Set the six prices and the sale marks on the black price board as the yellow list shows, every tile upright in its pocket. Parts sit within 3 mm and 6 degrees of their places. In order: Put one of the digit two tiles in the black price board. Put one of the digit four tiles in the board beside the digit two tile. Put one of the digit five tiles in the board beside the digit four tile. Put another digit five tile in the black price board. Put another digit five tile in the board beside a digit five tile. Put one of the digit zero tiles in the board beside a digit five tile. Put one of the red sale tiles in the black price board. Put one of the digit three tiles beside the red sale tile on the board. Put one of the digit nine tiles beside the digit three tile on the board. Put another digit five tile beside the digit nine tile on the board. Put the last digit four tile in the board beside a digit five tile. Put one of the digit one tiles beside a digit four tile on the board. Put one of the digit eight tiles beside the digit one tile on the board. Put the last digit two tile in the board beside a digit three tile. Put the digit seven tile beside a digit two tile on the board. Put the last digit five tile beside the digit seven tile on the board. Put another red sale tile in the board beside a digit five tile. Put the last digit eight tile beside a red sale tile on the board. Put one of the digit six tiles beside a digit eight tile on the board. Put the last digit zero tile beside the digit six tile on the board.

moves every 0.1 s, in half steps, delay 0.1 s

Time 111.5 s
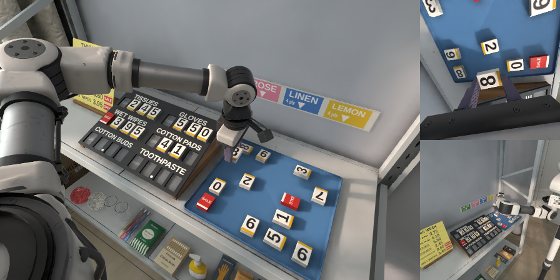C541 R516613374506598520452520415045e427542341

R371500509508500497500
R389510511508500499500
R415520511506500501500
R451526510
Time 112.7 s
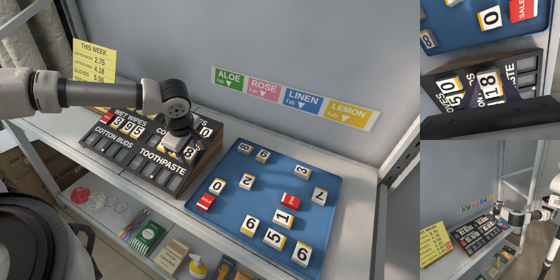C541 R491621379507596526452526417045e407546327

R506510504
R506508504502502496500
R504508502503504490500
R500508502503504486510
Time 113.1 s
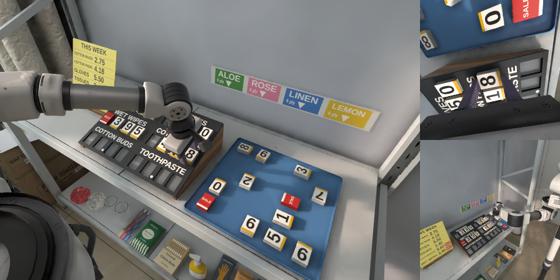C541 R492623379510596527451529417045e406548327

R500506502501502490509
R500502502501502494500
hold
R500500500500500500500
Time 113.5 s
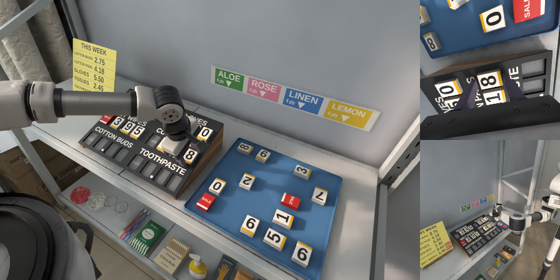C541 R492624380516595528452532418054e403550325

hold
hold
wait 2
R499486494
R505472488498500500500
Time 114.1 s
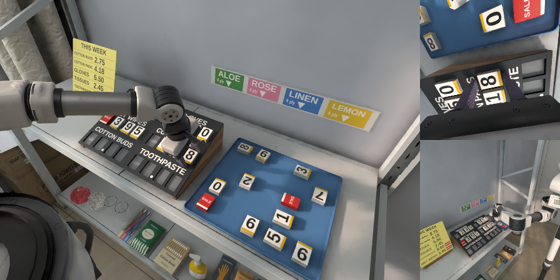C541 R492624380515595527452531418054e403550324

R528468482494498503500
R556478477487498507500
R591494473483496509500
R613510471479496510500
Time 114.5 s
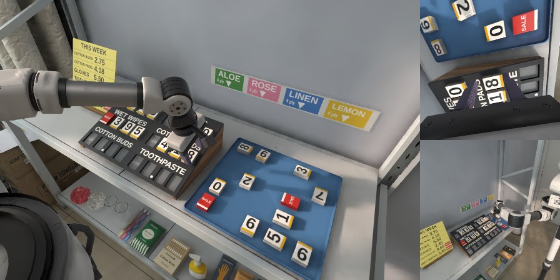C541 R500618376512597522452525416054e413546333

R621524472477496512500
R619534474479496512500
R606538477481496510500
R586540483485496507500
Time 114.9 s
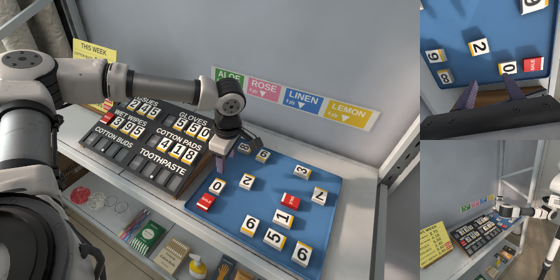C541 R525624369503600506453507412054e440549348

R551536490492498503500
R522530496
R506516499500500500500
hold
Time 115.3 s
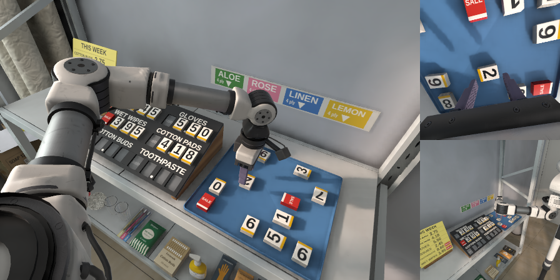C541 R535631367500600500454500411054e448553351

hold
hold
R504512500
R506522501
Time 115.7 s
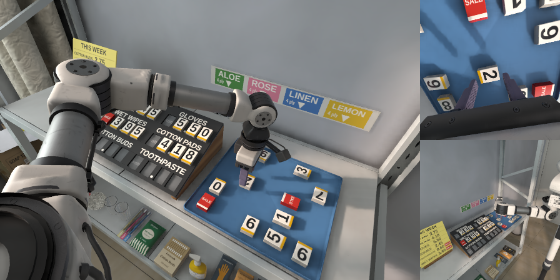C541 R535632367500600500454500411054e449553351

R504526500
R502520500500500500486
R500512500
R500506500
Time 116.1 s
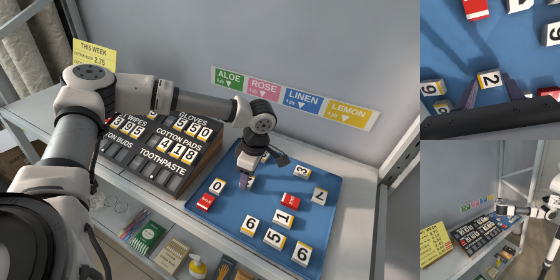C541 R536636367500600500454500411052e450556352

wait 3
R500500500500500500493
hold
R500500500500500500504
hold
R500498500
R500484500
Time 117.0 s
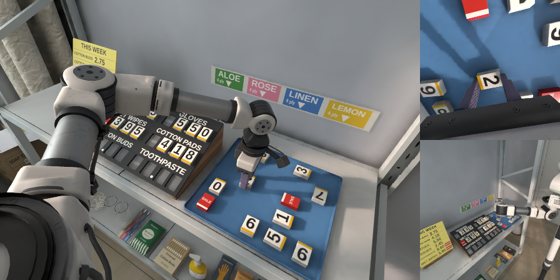C541 R536636367500600500454500411045e450556352

R498462500500498500500
R488432503500492500500e481472492
R473408506500480498500
R447410512502462496500
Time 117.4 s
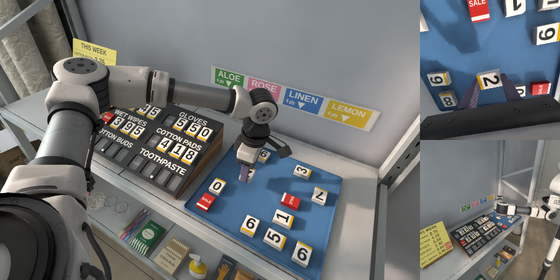C541 R533623368501600501461501408045e445550350

R420426517502444496500
R404452522502432494500
R400470524501428494500
R398484524501426494500
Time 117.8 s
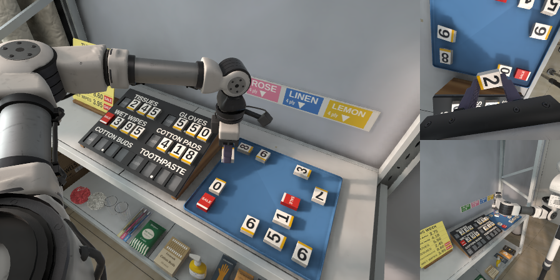C541 R514611373504600503507503400045e427542341

R396490523501424492500
R396496523501424492500
R396500523501424492500
R396504523499426492500
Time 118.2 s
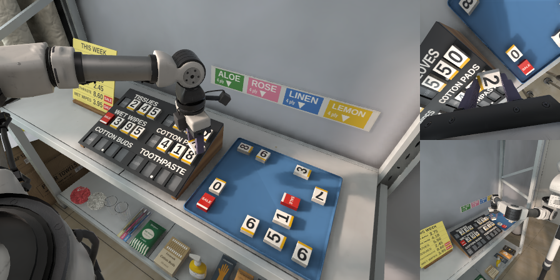C541 R492610378507600507559501419045e410540329

R396506523499426490500
R398510524499426490500
R398512526499426488500
R398512526497428488500
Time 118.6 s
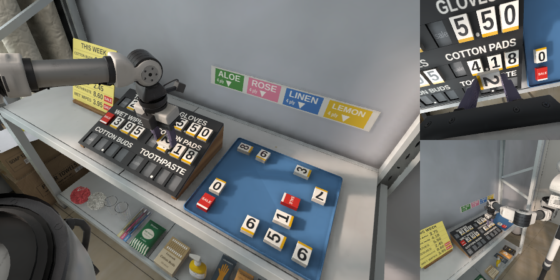C541 R469612383511599511592494462045e398541316

R396514523495428488500
R396516525495426488500
R398518526495426486500
R398518524495426486500
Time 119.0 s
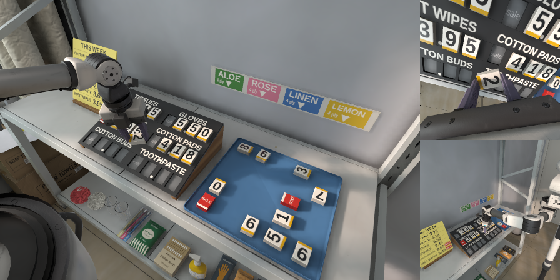C541 R447615388515598513597483516045e391543305

R398520526495426486500e479526468
R398524526493428485500e482530474
R400526526491430483500e488524481
R410526523493436485500e491522487
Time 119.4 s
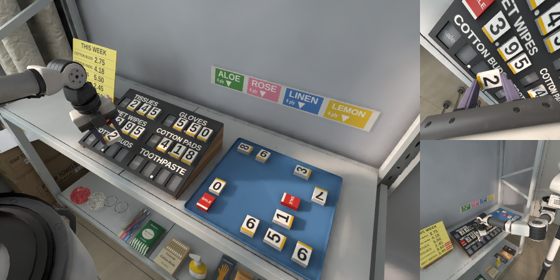C541 R425620394518597517572475565045e387549300

R426526520495448490500e494524496
R455528514497466494500e498520502
R479524510498482496500e500512502
R496514506
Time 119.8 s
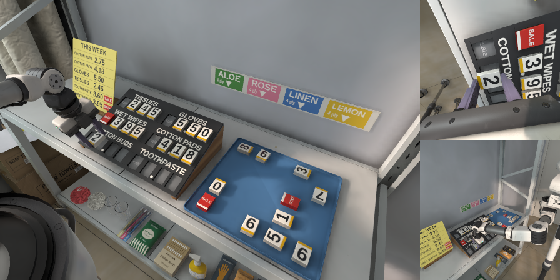C541 R414626397519596519550474583045e386553299

R500506502500498500500
hold
hold
R502506502
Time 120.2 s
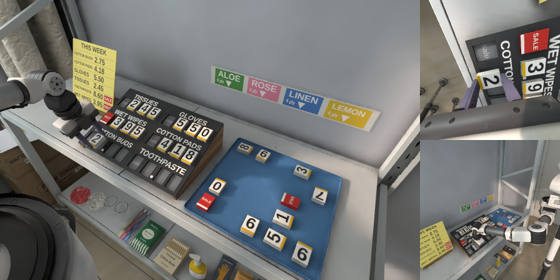C541 R414627397519596519549474583045e386553299

R504512504500500498500
R503514506
R501510506
R499508506
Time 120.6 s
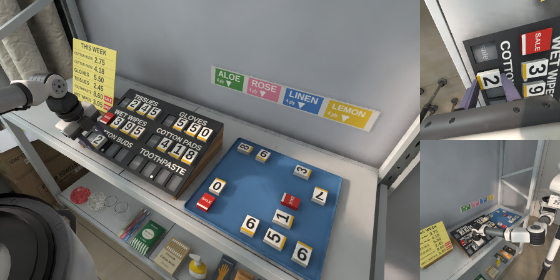C541 R415629399520596519549473583045e387555301

R499508506502500500500
R500508504508498503500
R502510500514496505510
R502506498512496505509
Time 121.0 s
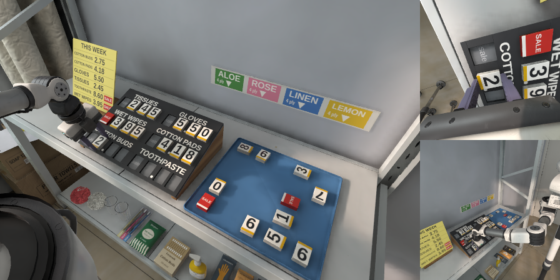C541 R415631399518595525548470582045e386555299

hold
hold
hold
hold
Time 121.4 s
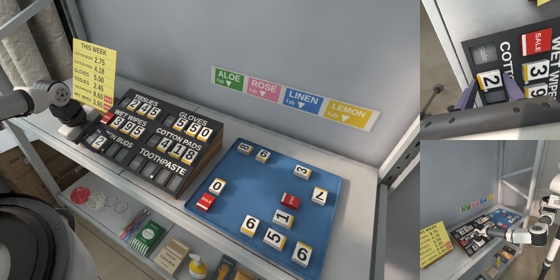C541 R415631399517595527548469582054e386555298

R500500500
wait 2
R498482496
R501464488500504502500
R524448478501516506500
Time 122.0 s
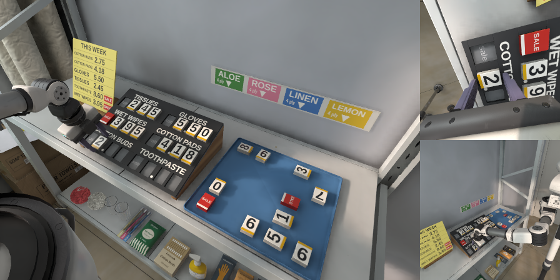C541 R415628398517595526549469582054e385553297

R552444472503530510500
R585452467503546514500
R607464465503558516500
R621474466502562518500
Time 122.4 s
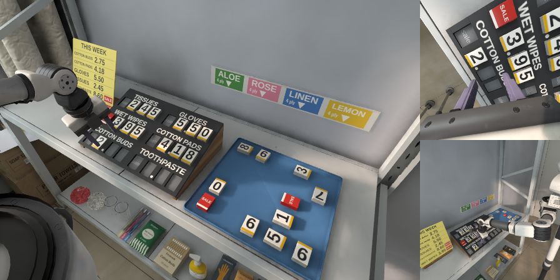C541 R431617391515596524574473561054e387544297

R623482468502562518500
R623488470503562516500
R621490470503562514500
R621492470501562514500
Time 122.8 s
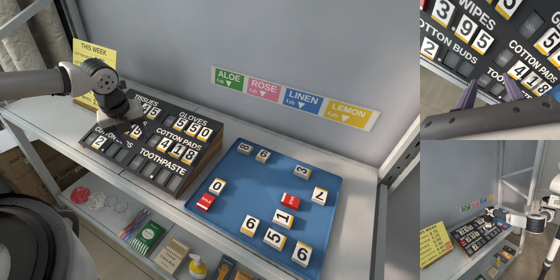C541 R458614385512597520596483521054e393539306

R619494472501560514500
R621496474501560514500
R623498474501562514500
R625498472501564512500
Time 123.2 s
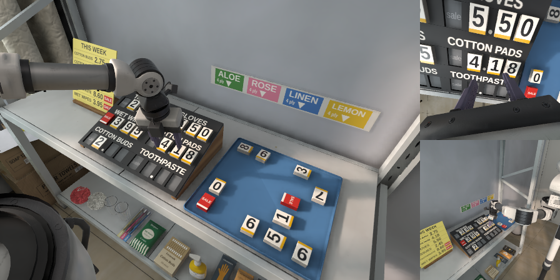C541 R484613379509598516597495475054e404536321

R625500472499564512500
R623502472499562512500
R623502474499562510500
R623502474499562508500
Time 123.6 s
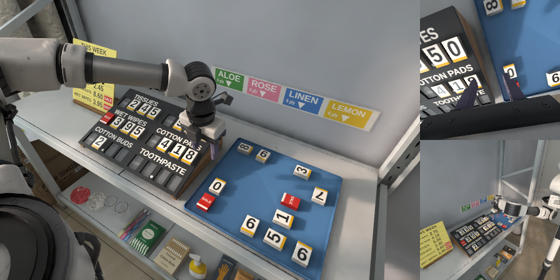C541 R510613372507599512575502434054e423536337

R623504474499562508500
R622506476499562510500
R622508476497562508500
R623510474497562508500
